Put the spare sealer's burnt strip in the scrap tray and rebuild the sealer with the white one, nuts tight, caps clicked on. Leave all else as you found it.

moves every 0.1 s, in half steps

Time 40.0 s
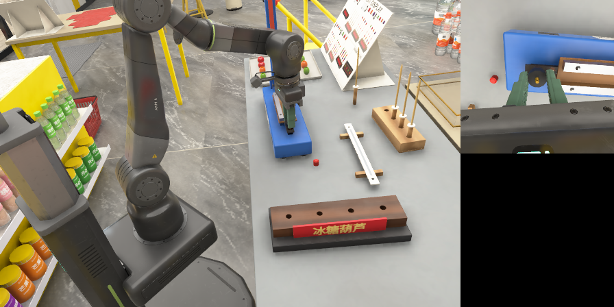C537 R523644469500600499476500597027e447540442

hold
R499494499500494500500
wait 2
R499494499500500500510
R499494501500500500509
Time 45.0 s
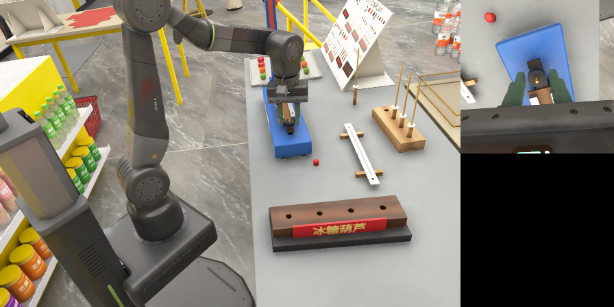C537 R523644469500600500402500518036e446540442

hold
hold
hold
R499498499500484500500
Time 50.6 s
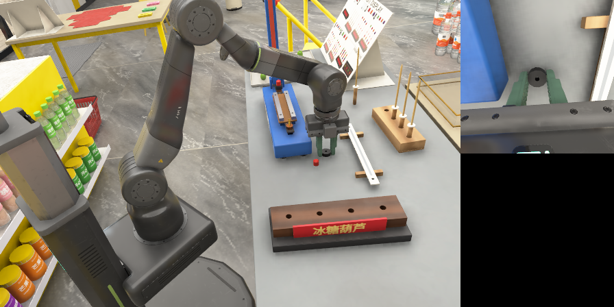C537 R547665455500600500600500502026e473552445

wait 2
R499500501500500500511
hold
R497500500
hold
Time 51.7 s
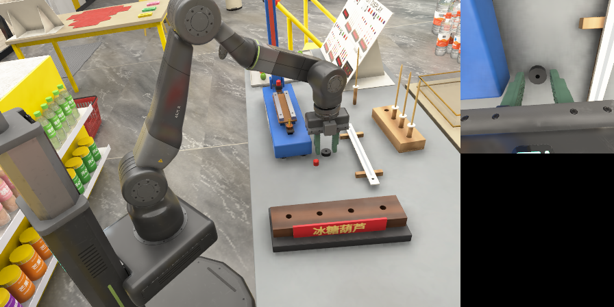C537 R547662455500600500600500502037e472551445

R490422505
R476406511
R463404520
R445416531
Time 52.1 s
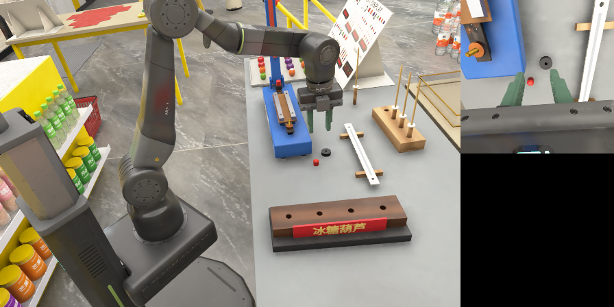C537 R541643458500600500600500502037e461545442

R427434541
R418464545
R423496543
R442524534
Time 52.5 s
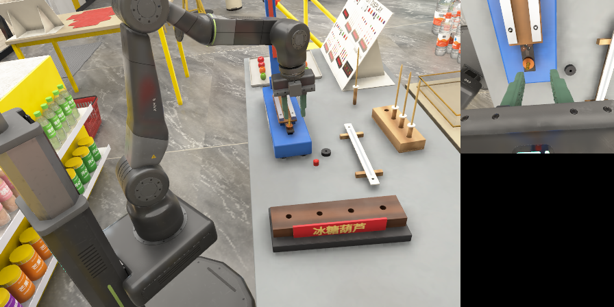C537 R525638468500600500600500502037e446540440

R471542517
R490546505
R497542500
R499528499
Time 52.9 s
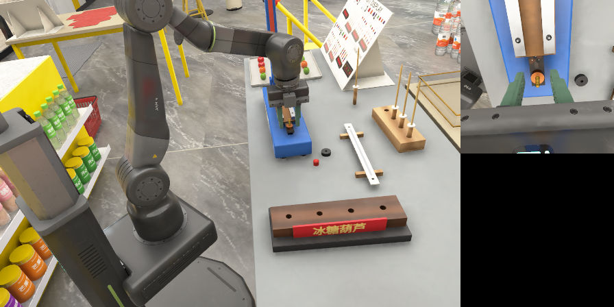C537 R523646469500600500600500502037e447541442

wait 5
R499498499
hold
hold
hold
R499498499500500500463
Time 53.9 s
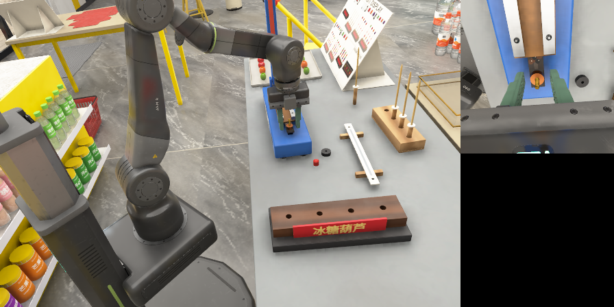C537 R523648469500600500600500502037e448541443

hold
hold
hold
hold
hold
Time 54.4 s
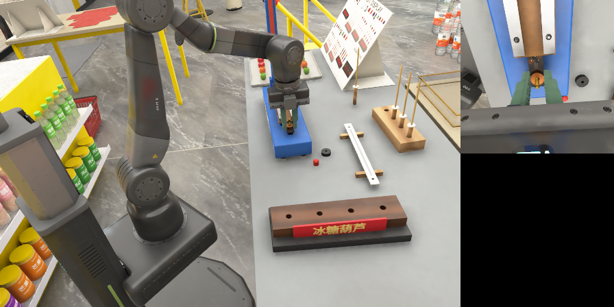C537 R523647469500600500600500502019e448541443

R499492501
R497480500
R499468499
R499456499
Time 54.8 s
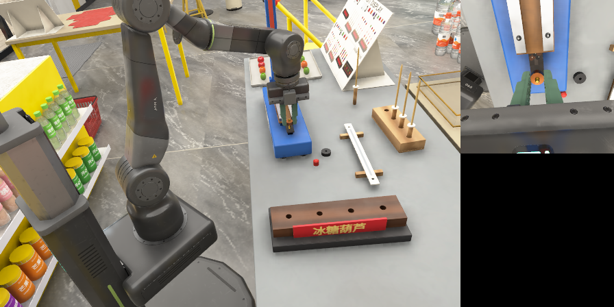C537 R523643469500600500600500502019e446540442

R500450500
R497448500
R498456490
R500474470
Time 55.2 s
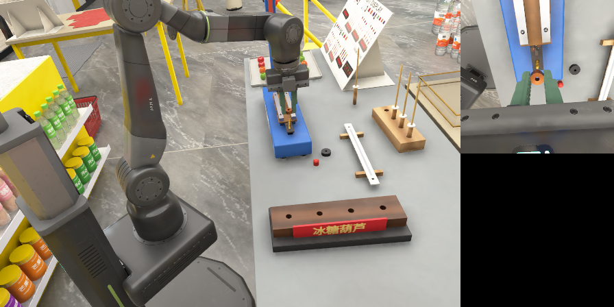C537 R523633467500600500600500502019e442539439

R501500449
R500526429
R501550425
R501568433
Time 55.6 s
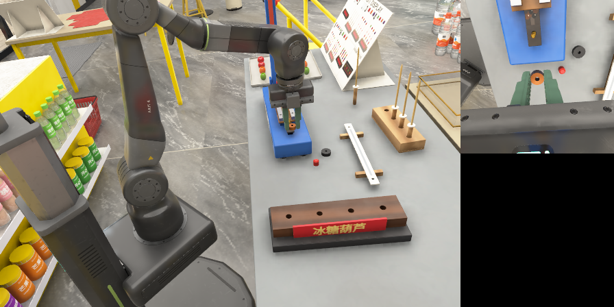C537 R523640453500600501600500502019e442539436

R499582448
R500590462
R499584475
R498572487
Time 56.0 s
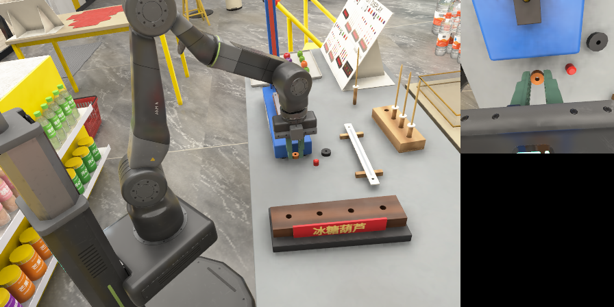C537 R523659445500600500600500502019e451541437

R498552496
R499532499
R497514500
R497504500
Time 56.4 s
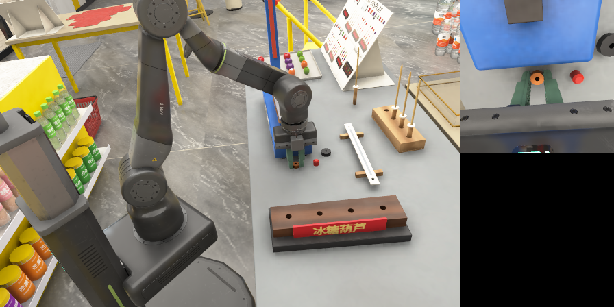C537 R523665445500600500600500502019e456543438

hold
hold
R499500501500500500514
hold
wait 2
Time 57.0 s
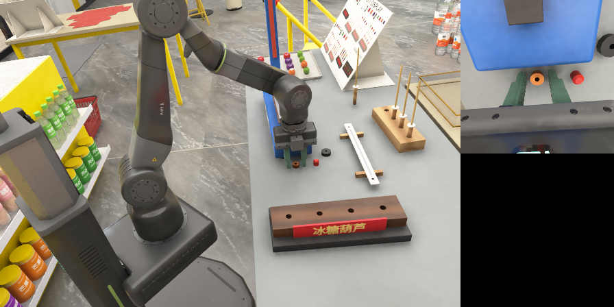C537 R523665445500600500600500502033e456543438

hold
hold
R499490499
R499476499
R499452507
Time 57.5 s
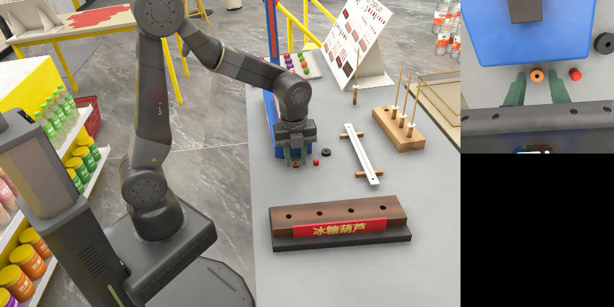C537 R523662445500600500600500502033e455542438

R498426520
R497412541
R496414561
R496424578
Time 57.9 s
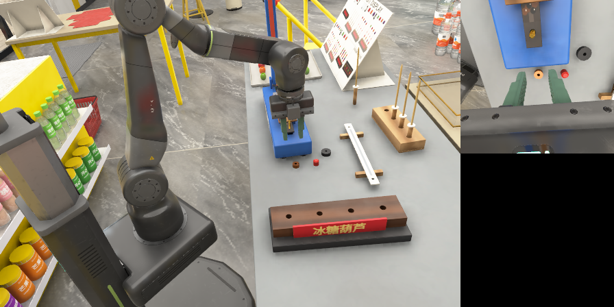C537 R523644456500600500600500502033e445539437

R497436589
R496448596
R496458602
R496466605
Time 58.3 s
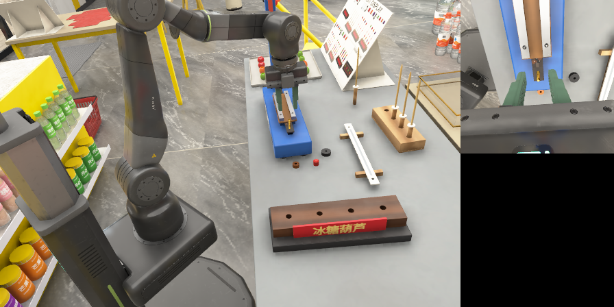C537 R522633477500600500600500502033e443540441

R496472605
R496476605
R496480608
R496484608
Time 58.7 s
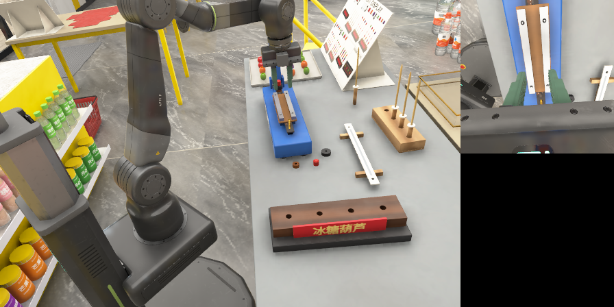C537 R522628501500600500600500502033e447542451

R496490608
R496496608
R495502606
R495512588
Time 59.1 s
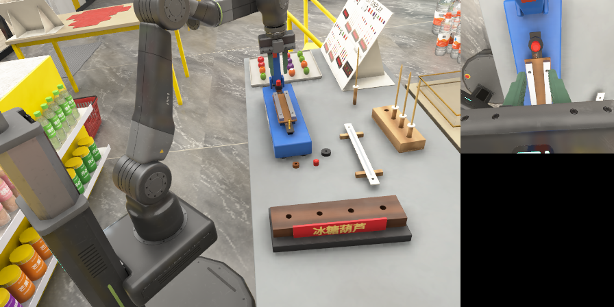C537 R521628524500600500600500502033e452548464

R498522558
R498532528
R499546510
R500548500
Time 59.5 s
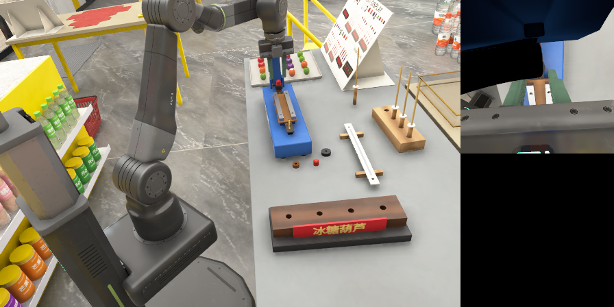C537 R521637530500600500600500502033e454552471

R500542497
R499526499
hold
hold
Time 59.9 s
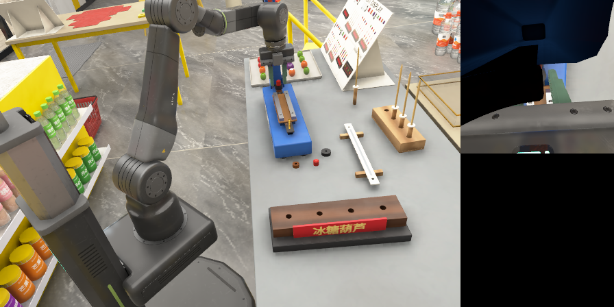C537 R521641530500600500600500502033e455553472

hold
hold
R500498497500500500467
hold
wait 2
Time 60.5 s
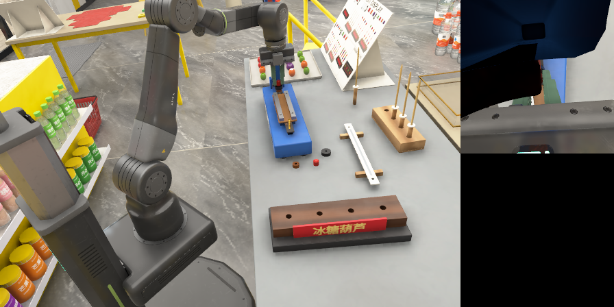C537 R521641530500600500600500502015e455553472

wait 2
R499498499
R499490499
R499480499
R500468497
R504468496
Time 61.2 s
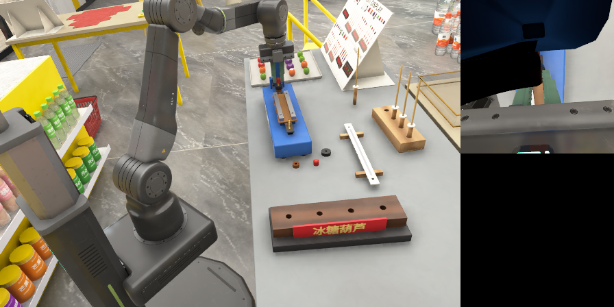C537 R521638530500600500600500502015e454552471

R522484485
R544500473
R563518461
R575532454
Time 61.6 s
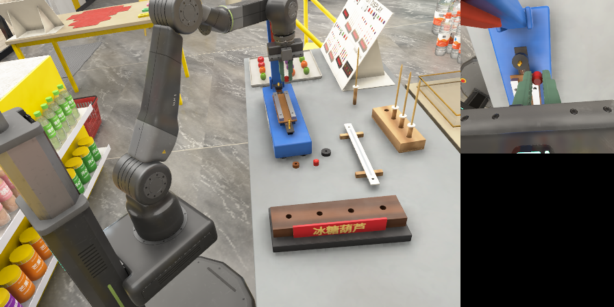C537 R530637525500600500600500502015e459554470

R579540453
R577544451
R576546453
R573550456
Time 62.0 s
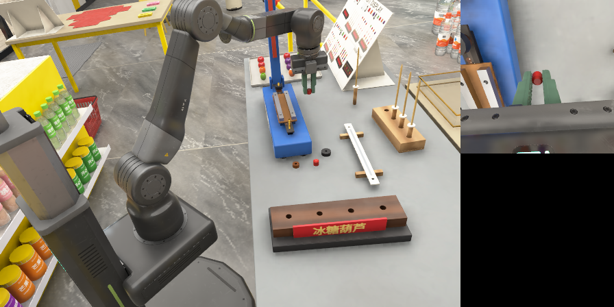C537 R547647515499600500600501502015e471560470

R569554457
R563556461
R547554470
R528548482
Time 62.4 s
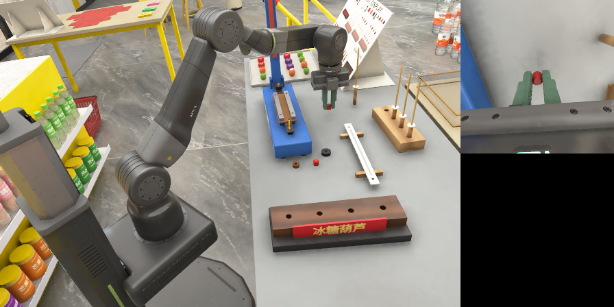C537 R561660506499600500600501502015e482568470

R512532492
R503520497
R497508500
hold
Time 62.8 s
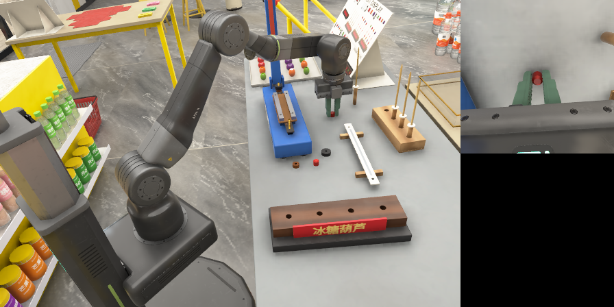C537 R563665505500600500600500502015e484571471

hold
hold
R499500499500500500522
hold
hold
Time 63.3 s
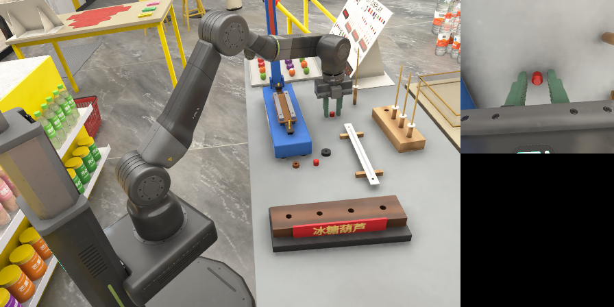C537 R563665505500600500600500502037e484571471

hold
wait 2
R497490500
R497478500
R497464500
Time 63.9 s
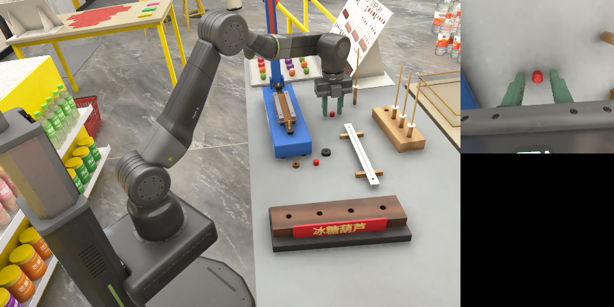C537 R562663506500600500600500502037e484570470

R494452503500502500500
R483446509500518500500
R468450517501542499500
R454454523503566500500
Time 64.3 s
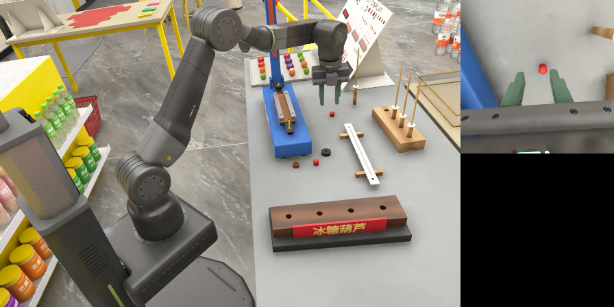C537 R560654507500600500600500492037e479566469

R446458529506586503500
R443462532507596504500
R442464534507598504500
R442466534506598505500
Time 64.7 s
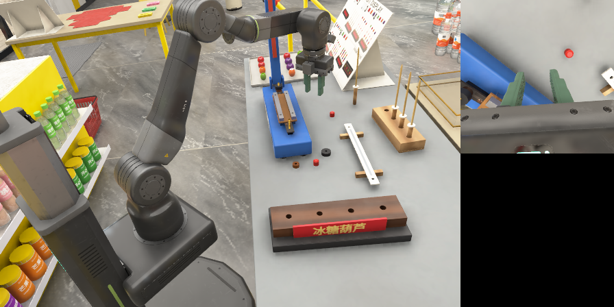C537 R547645514500600505569504427037e470559468

R442466534505598507500
R440470532502598507500
R438472532500600508500
R438474532499598507500
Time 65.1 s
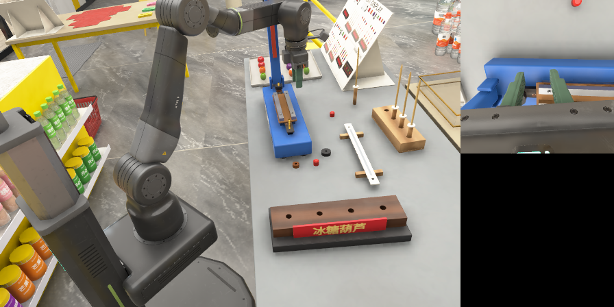C537 R534638522500600507501507400037e461554467

R439478534500592506500
R445488531502574504500
R453498525502548504500
R468516517500524503500
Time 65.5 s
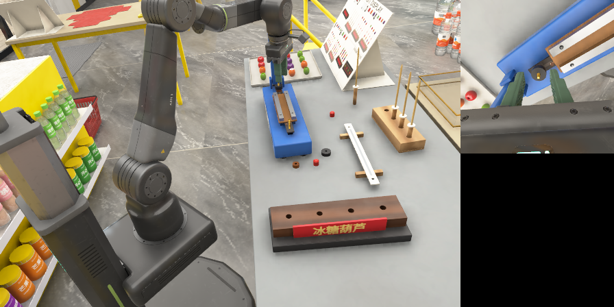C537 R524635528500600507452506413037e454551468

R486534506
R497542500
R500536497
R499524499
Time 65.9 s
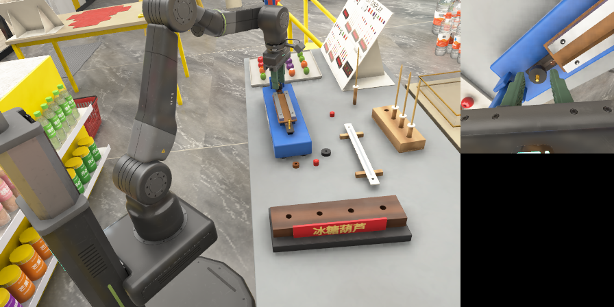C537 R521644530500600507446506416037e455552470

R499510499
hold
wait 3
R499498499500500500463
hold
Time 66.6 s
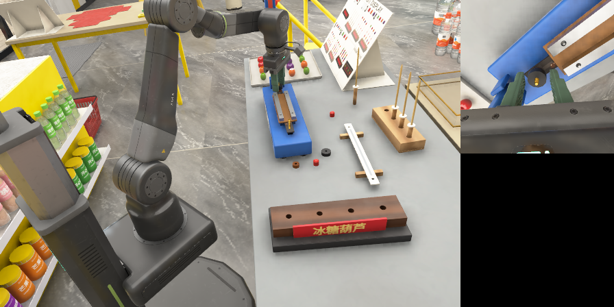C537 R521645530500600507446506416037e455552470

hold
hold
hold
hold
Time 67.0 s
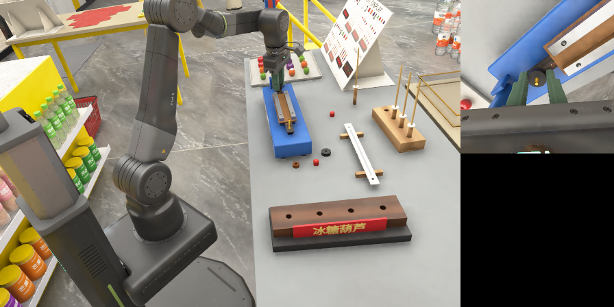C537 R521645530500600507446506416027e455552470

R499498499501484499500
R499498499500452497500
R500498497500422494500
R499500499502402491500
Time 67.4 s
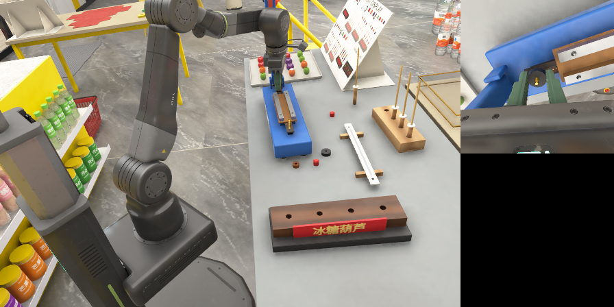C537 R521645530499600506485506401025e455553470

R499498499502392491500
R499498499502390491500
R499498499502390491500
R499498499504390493500
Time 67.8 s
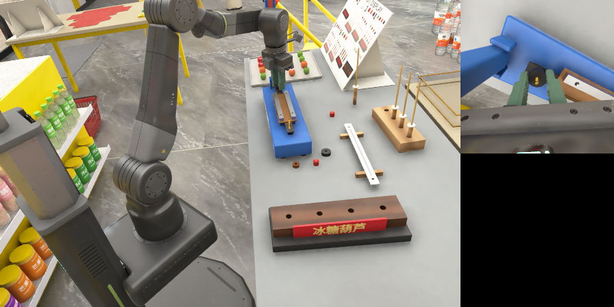C537 R521645530500600506563505422025e455552470

R499498499504390493500
R499498499502390491500
R499498499501388493500
R499498499500388492500
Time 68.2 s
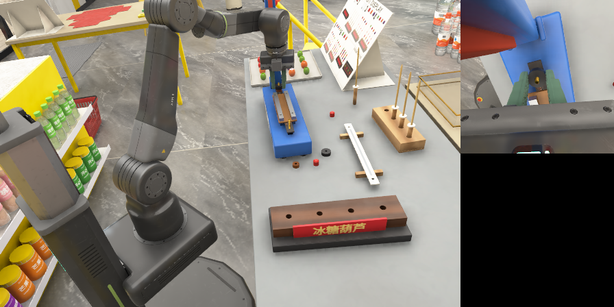C537 R521645530499600507600502495025e455552470

R499498499501390490500
R499498499501390490500
R499498499501388490500
R499498499502388489500
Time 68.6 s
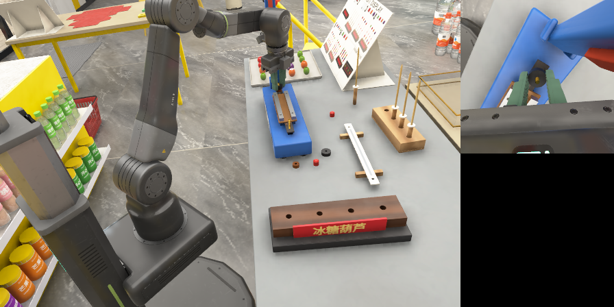C537 R521645530498600506571497570025e456553470

R499498499502390489500
R499498499502390489500
R499498499504390490500
R499498499504388490500
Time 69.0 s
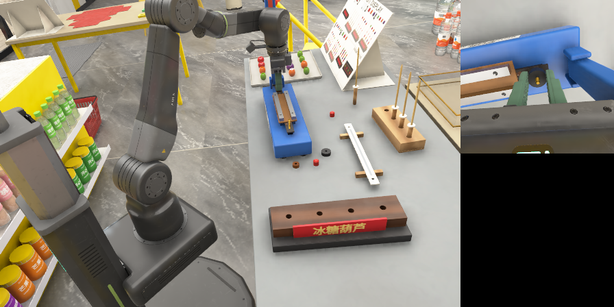C537 R521645530499600506496494600025e455553471

R499498499504396490500
R499498499504410493500
R499498499504436496500
R499498499503470497500
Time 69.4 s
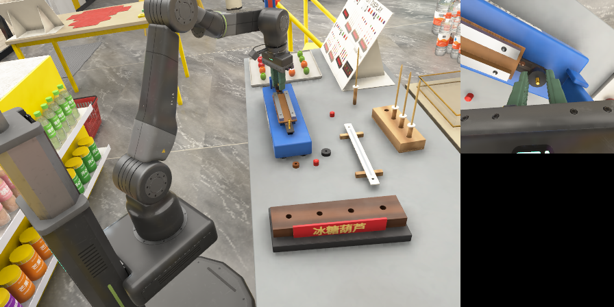C537 R521645530500600506442495582025e455552470

hold
hold
R499498499501500501510
hold
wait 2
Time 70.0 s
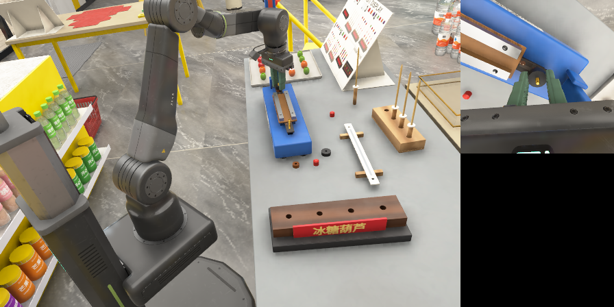C537 R521645530500600506441495581033e455552470

hold
hold
R499498499501506501500
R499498499501532501500
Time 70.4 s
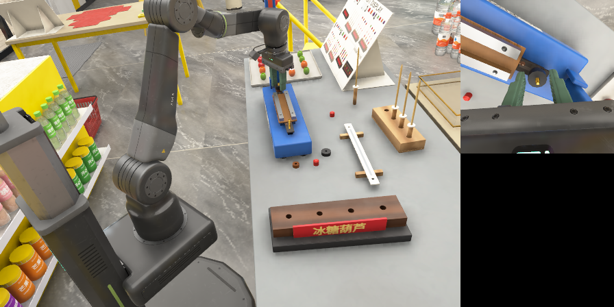C537 R521645530500600507446494584035e455552470

R500500497500564503500
R499500499500588506500
R499500499500604508500
R499498499500610508500
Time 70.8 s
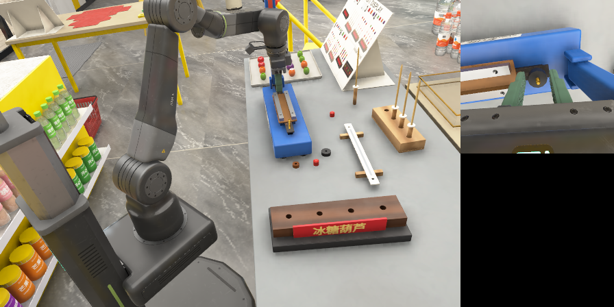C537 R521645530500600507501493600035e455552470

R499498499499610507500
R499498499499610507500
R499498499500610508500
R500498497500610508500
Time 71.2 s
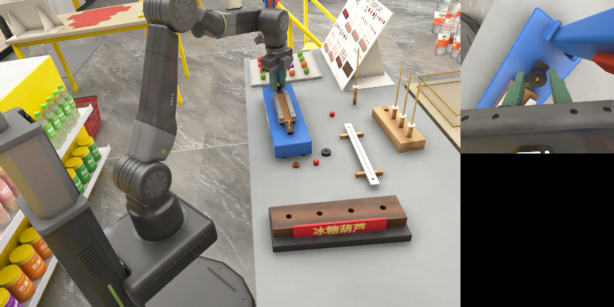C537 R521645530500600507581496559035e455552470

R500498497499610507500
R499498499499612507500
R499500501500612508500
R500500500500610508500
